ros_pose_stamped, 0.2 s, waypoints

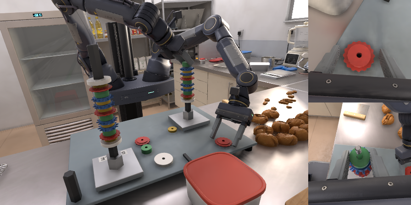R 469 113 1090, -12 69 -71, 98 18 0, 34. L 666 134 849, 27 -65 -71, -93 -38 0, 69. Base. Camera 1092 -259 1213, -88 32 -36, 37 92 -8
right_pose: {position: {x: 0.4692, y: 0.1128, z: 1.0902}, orientation: {x: -0.592, y: -0.710, z: -0.245, w: 0.292}}
right_gripper: {position: 0.0344}
left_pose: {position: {x: 0.6657, y: 0.1340, z: 0.8486}, orientation: {x: 0.767, y: -0.516, z: 0.317, w: 0.213}}
left_gripper: {position: 0.0688}
base: {forward: 0.0000, left: 0.0000, turn_left: 0.000}

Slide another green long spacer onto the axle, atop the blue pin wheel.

right_pose: {position: {x: 0.4689, y: 0.1125, z: 1.0877}, orientation: {x: -0.593, y: -0.710, z: -0.245, w: 0.292}}
right_gripper: {position: 0.0261}
left_pose: {position: {x: 0.6658, y: 0.1341, z: 0.8478}, orientation: {x: 0.767, y: -0.516, z: 0.317, w: 0.213}}
base: {forward: 0.0001, left: 0.0000, turn_left: 0.000}
